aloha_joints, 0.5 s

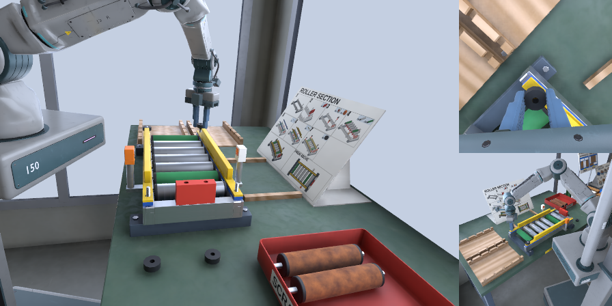R joints -14 60 57 94 -57 59 -162, 411 427 105, -1 1 -100, 95 -31 -1, 27. Torso joints 571. Base. Camera 601 -544 367, -7 94 -34, 99 11 9
[-0.246, 1.043, 0.992, 1.648, -0.991, 1.026, -2.824, 0.25, 0.571, 0.000, 0.000, 0.000]

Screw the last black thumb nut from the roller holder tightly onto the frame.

[-0.249, 1.063, 0.983, 1.646, -1.008, 1.014, -2.848, 0.20, 0.571, 0.000, 0.000, 0.000]
